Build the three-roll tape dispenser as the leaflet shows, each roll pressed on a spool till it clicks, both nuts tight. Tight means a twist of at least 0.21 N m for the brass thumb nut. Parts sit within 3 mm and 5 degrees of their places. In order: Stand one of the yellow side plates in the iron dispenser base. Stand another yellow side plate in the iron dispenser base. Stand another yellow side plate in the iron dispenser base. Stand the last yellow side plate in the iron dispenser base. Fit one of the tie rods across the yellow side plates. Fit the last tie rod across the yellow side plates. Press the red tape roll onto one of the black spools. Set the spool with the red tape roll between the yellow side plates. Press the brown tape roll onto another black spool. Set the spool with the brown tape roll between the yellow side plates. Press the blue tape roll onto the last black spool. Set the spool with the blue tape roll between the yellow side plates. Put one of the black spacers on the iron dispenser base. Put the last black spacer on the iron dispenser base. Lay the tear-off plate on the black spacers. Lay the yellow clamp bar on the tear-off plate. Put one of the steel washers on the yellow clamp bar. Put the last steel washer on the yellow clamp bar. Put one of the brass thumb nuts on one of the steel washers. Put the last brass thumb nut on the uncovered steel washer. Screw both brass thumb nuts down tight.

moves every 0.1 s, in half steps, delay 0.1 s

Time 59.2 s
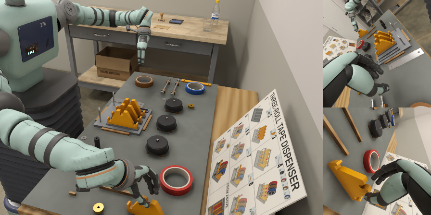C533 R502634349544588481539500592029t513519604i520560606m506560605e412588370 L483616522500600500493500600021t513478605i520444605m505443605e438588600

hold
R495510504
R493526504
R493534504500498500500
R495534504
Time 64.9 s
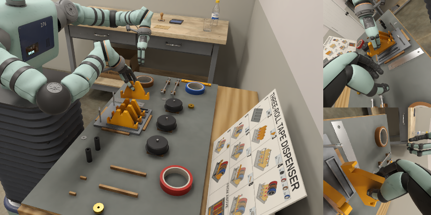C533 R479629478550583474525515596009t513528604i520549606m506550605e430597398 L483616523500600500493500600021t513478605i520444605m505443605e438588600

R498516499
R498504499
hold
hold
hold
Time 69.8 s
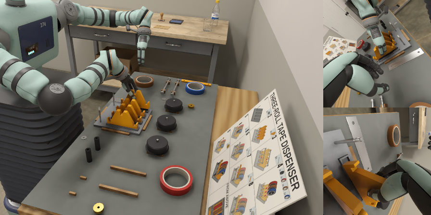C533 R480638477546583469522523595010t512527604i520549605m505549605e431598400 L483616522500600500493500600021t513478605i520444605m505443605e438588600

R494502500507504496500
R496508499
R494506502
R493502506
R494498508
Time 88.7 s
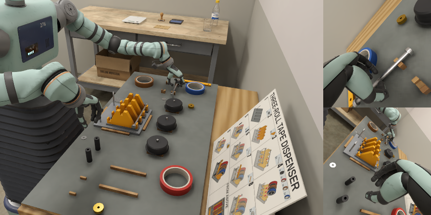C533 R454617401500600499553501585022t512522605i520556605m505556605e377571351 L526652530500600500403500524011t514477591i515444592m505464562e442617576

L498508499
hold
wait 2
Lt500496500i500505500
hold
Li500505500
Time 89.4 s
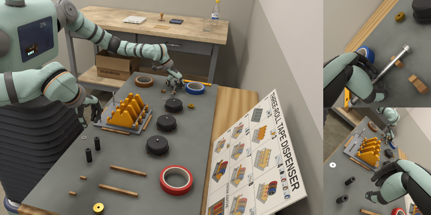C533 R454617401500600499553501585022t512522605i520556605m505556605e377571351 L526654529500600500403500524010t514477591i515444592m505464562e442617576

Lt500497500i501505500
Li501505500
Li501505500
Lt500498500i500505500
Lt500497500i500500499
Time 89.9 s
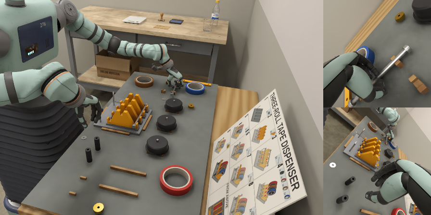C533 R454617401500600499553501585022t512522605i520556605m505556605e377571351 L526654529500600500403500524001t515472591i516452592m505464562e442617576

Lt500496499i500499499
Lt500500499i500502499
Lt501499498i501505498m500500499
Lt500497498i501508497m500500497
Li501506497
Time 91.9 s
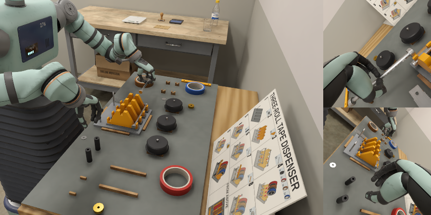C533 R454617401500600499553501585022t512522605i520556605m505556605e377571351 L492631495509600498403509524000t515470590i516455592m505463553e442624563

L423494423499500496500
L423498423499500496500
L423500423499500496500
L423506423499500496500e468520422
L435522438e480510456
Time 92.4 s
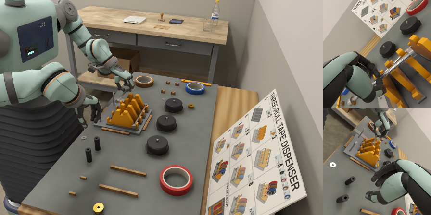C533 R454617401500600499553501585022t512522605i520556605m505556605e377571351 L470631471513599497404514524000t515470590i516455592m505463553e436633540

L460546464499500498500
L481554485
L493544498498502501500
L499526502
hold
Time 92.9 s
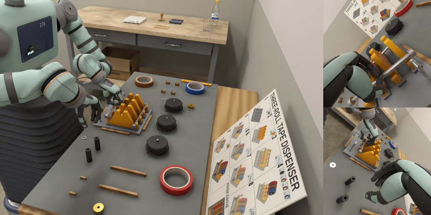C533 R454617401500600499553501585022t512522605i520556605m505556605e377571351 L462642463515599497404515524000t515470590i516455592m505463553e434634538

hold
L499496502
hold
hold
hold
L499496504
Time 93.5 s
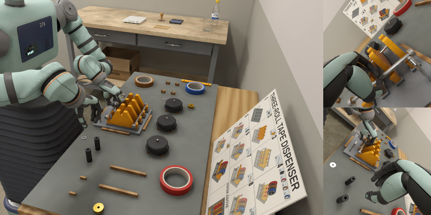C533 R454617401500600500553501585022t512522605i520556605m505556605e377571351 L462643463515599496404515524000t515470590i516455592m505463553e434634539

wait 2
L499496502
hold
L501496502
L506498500498498501500
L512500498496496501500
L514500498496496499500
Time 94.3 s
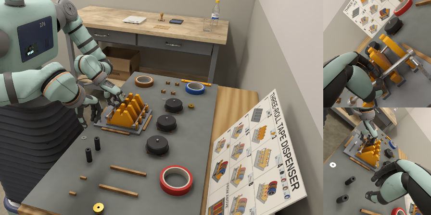C533 R454617401500600500553501585022t512522605i520556605m505556605e377571351 L463643463514599496404515524000t515470590i516455592m505463553e435634539

L514502498496496499500
L504506499e511494503
L494510502e506496507
L493514504
L491514505
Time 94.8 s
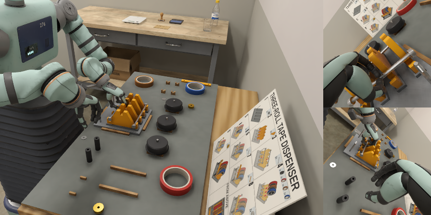C533 R454617401500600500553501585022t512522605i520556605m505556605e377571351 L465645462515599494403516521000t515470590i516455592m505463553e436633540

L493512504
L495508504
L497506503
L497504503
hold
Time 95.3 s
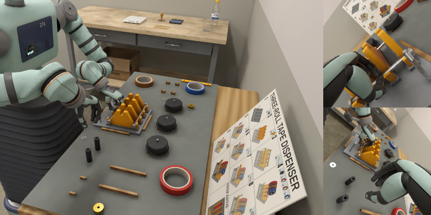C533 R454617401500600500553501585022t512522605i520556605m505556605e377571351 L464649463515599494403516521000t515470590i516455592m505463553e436633541

L499500502
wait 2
Lt501497498i500503498
Lt500499500i500501500
Lt500501500i500499500
Lt500502500
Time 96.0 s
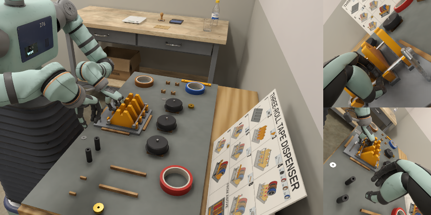C533 R454617401500600500553501585022t512522605i520556605m505556605e377571351 L464649463515599494403516521000t515470590i516455592m505463553e435633541

Lt500502500i500498500
Lt500503500i500497500
Lt500506500i499492499m500500502
Li499492500m500501505
Lt500503501i499495500
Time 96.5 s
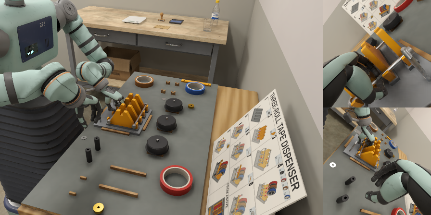C533 R454617401500600500553501585022t512522605i520556605m505556605e377571351 L464649463515599494403516521006t514475590i515449591m505463554e435633542

Lt500499500m500500508
L499494502m500500507
L499482502t500499500m500499508
L499466502
L498446501e496502474
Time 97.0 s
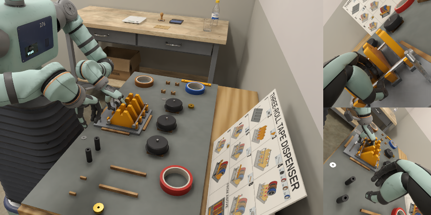C533 R454617401500600500553501585022t512522605i520556605m505556605e377571351 L464647463515599494403515521008t514476590i515446592m505464564e435633541

L499430504500502500500m500500499e497502468
L503432518501510502500m500500498e504496486
L508444535502518501500m500500497e518488518
L515460550502528501500
L518474559503534503500
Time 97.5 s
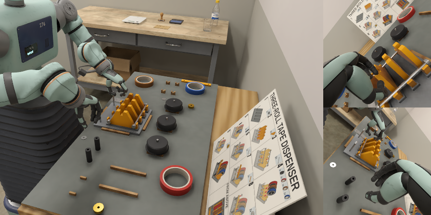C533 R454617401500600500553500585022t512522605i520556605m505556605e377571351 L465631467513599493406514531008t514476590i515446592m505463564e436633538

L519480563504536505500
L519482563503536503500
L518482561503536503500
L518482561503536503500
L518482561503538503500
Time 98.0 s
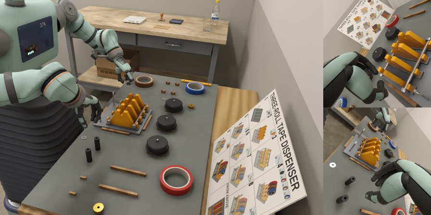C533 R454617401500600500553500585022t512522605i520556605m505556605e377571351 L470626484507600493422510562008t514476590i515446592m505463563e442624563

L520480561503538503500
L520480561505536503500
L518482561505536503500e488472550
L518482559505536503500e485476542
L518482559504536501500e490472536
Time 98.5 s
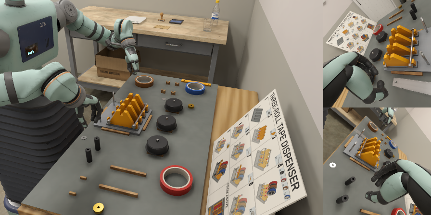C533 R454617401500600500553501585022t512522605i520556605m505556605e377571351 L476622501502600495448505585008t514476590i515446592m505463563e440614582

L518482561504536501500e493472533
L518482559504536501500e497472526
L517482557504536501500e500472521
L517482556504534501500e503472516
L513486544504526501500e505478511
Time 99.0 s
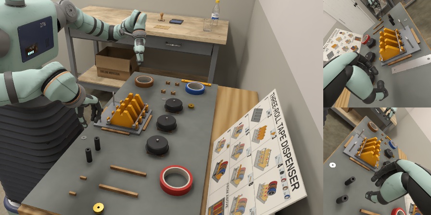C533 R454617401500600499553501585022t512522605i520556605m505556605e377571351 L481617517501600498481502598008t514476590i515446592m505463563e437606591

L509490531504518499500
L503494516504510499500
hold
hold
L498498501500500500500
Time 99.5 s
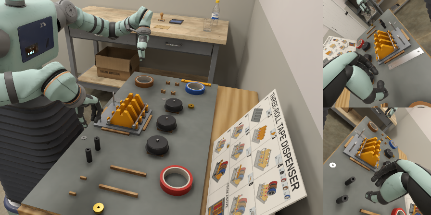C533 R454617401500600499553501585022t512522605i520556605m505556605e377571351 L483616523501600500492500600008t514476590i515446592m505463563e438603593

hold
B498496500
B490487500
B481476500
B476469501
B477469501
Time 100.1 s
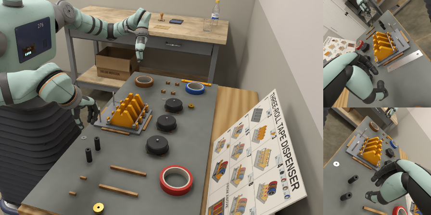C533 R450617398499600499553501585022t512522605i520556605m505556605e371571346 L479617519500600500492500600008t514476590i515446592m505463563e432603589

B482476500
hold
hold
hold
hold
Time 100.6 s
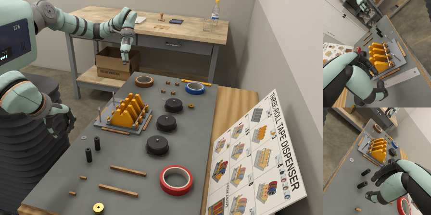C533 R438617388500600500553500585022t512522605i520556605m505556605e363571339 L467615510501600501492500600008t514476590i515446592m505463563e423603581

hold
hold
hold
hold
hold
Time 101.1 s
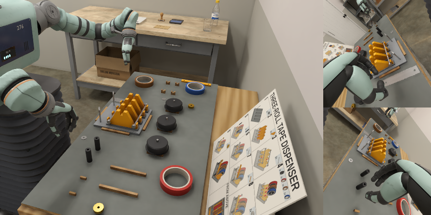C533 R438616389500600500553500585022t512522605i520556605m505556605e362571339 L467615510501600500492500600008t514476590i515446592m505463563e423603581

hold
hold
R496494499 L496494499
Re504506499 L496494499e506502500
Re503510497 Le511506503
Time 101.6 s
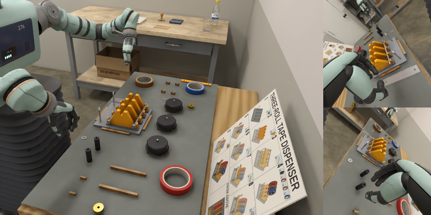C533 R439617389500600499553501585022t512522605i520556605m505556605e362571339 L468616511501600500492500600008t514476590i515446592m505463563e423603581

Re503512497 Le514508506
Re503512497 L501494502e516508506
R498494501e503516497 Le519510507
Re503518497 L496494501e519510507
R496494501e505518496 Le519510507
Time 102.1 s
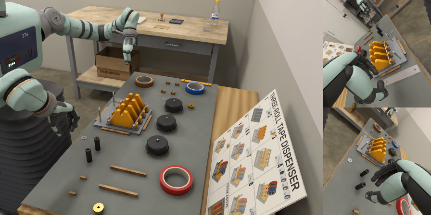C533 R439616389500600499553501585022t512522605i520556605m505556605e363574338 L468616511501600500492500600008t514476590i515446592m505463563e427605583

Re505518496 Le521510506
Re506524498 Le523512506
R498498501e506524498 Le520512504
Re506522498 L498496501e518510503
Re506522498 Le517510501
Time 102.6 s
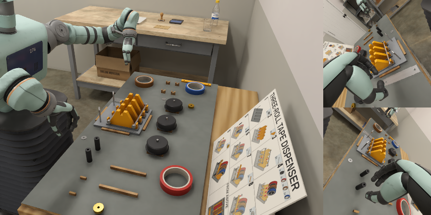C533 R439616389500600499553501585022t512522605i520556605m505556605e363579337 L468616511501600500492500600008t514476590i515446592m505463563e432607585

R496498501e508522500 L496498501e515510502
Re508518500 L498500501e513508500
Le508508500
R498500501
hold
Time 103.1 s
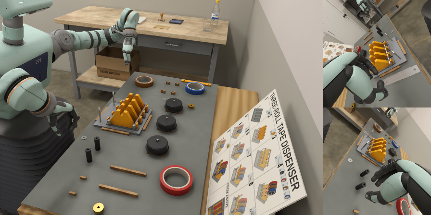C533 R439616389500600499553501585022t512522605i520556605m505556605e363583337 L468616511501600500492500600008t514476590i515446592m505463563e435609586

hold
hold
R500498500
hold
Ri500501500m501501500
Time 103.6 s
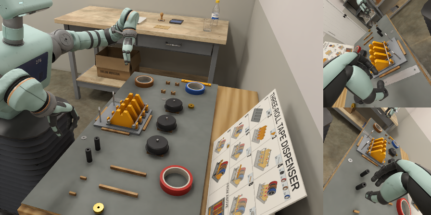C533 R439617389500600499553501585022t512522605i520556605m505556605e364583337 L468616511501600500492500600008t514476590i515446592m505463563e435609586

Rt500490502i501513501m501507501
Rt499471499i500532496m500521500
Rt500456490i499546488m499542493
Rt499458485i497541484m498546487
Rt500471485i498526486m498533487
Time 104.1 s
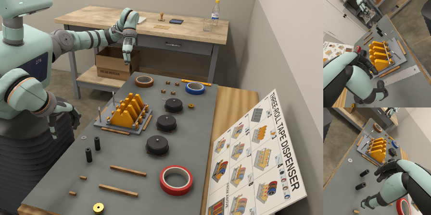C533 R439616389500600499553501585068t512499605i520584603m505575606e364583337 L468616511501600500492500600008t514476590i515446592m505463563e435609586

Rt501486490
Rt501494494i500504497m499508494
Rm500504497
R504500499t500503503i500496504m500498502 L504498505
R522506498500504500500t500502501i500499501m500499501 L517498516
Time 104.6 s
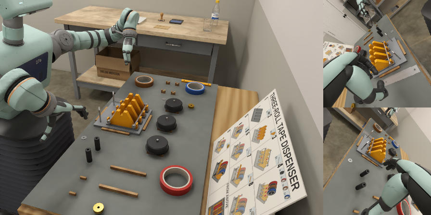C533 R439617389500600499553501585081t513469589i518610589m503610591e364583337 L468616511501600500492500600008t514476590i515446592m505463563e435609586

R543514496500508500500t500500501 L535498527
R566520491500512500500t500501501i499500500 L551498539
R583524490500514500500t500502502i500497502m500498501 L555498544501500502500
R589528490499516498500i500497503m500497503 L547498538
R591528490499516496500i500499501m500499501 L531496526
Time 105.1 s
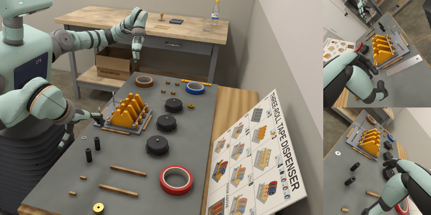C533 R453621387499600500560501580081t513472592i518608591m503608592e377592338 L479616519500600500492500600008t514476590i515446592m505463563e435609586

R593528489499516498500t500499499 L512496511
R593528489499516498500t500501500i500499501m500499500
R593528489499516496500t500504502i500496502m500497501
R595528489499518496500t500501501i500499500m500501500 L498498501
R595528489499518496500t500502501i500498501m500499500
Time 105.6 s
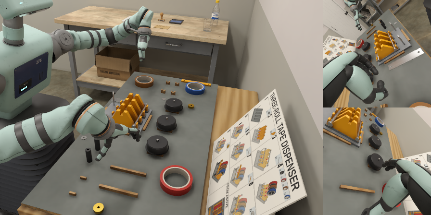C533 R480630384499600501571501571081t513473593i518605594m503606594e397601345 L483616522500600500492500600008t514476590i515446592m505463563e436608585

R593530489497516497500t500504503i500497502m500499501
R593530489497516497500t500507504i500495503m500497501
R593526489499516496500
R590524488499516496500t500496498i500503498m500501500
R580524489499516496500
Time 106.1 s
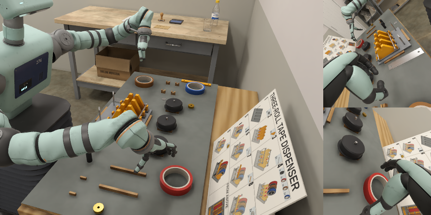C533 R506639381499600501580500559081t513480597i518600596m503604595e417605360 L483616522500600500492500600008t514476590i515446592m505463563e436608585

R560518492497512497500
R536510495497508497500i500502499
R514502498
L496496499
hold
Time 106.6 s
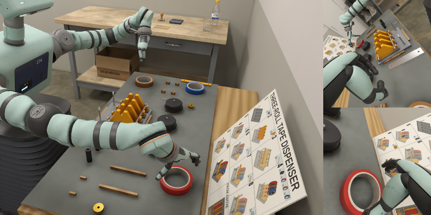C533 R521644380499600501585500552081t513474594i518605594m503605595e431601381 L483616522500600500492500600008t514476590i515446592m505463563e436608585

hold
hold
hold
L495496497e508510493
L494496495
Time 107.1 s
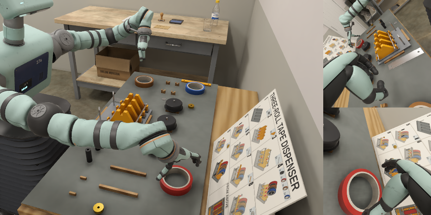C533 R521643379500600500586500552081t513474594i518605594m503605595e431601381 L483616522500600500492500600008t514476590i515446592m505463563e436608585

hold
hold
hold
R490510503
R488524502
R488530502
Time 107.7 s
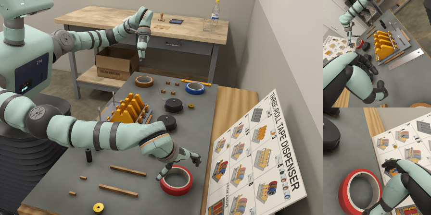C533 R521645380500600500586500552081t513474594i518605594m503605595e431603379 L483616522500600500492500600008t514476590i515446592m505463563e436609585

R490532501
R492526500
R494518502
R494508502
hold
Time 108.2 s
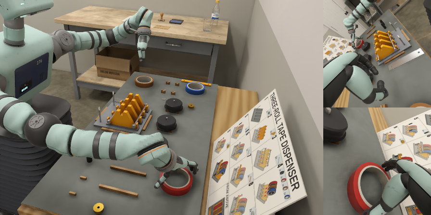C533 R520653380500600500586500552081t513474594i518605594m503605595e430607378 L483616522500600500492500600008t514476590i515446592m505463563e436609585

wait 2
Rt500503502i500498502m500497502
Rt500505503i500496503m500495503
Ri500496503m500495503
Rt500503502i500495503m500496503
Ri500496503m500496503
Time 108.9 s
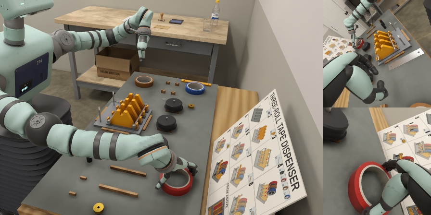C533 R520653380500600500586500552081t513477596i518602596m503601598e430608379 L483616522500600500492500600008t514476590i515446592m505463563e436609585

Rt500501501i500496503m500496503
Rt500502501i500496503m500496503
Rt500503502i500501500m500496503
Rt500504502i500501499m500495503
R492498500m500495503
Rt500503501m500499500
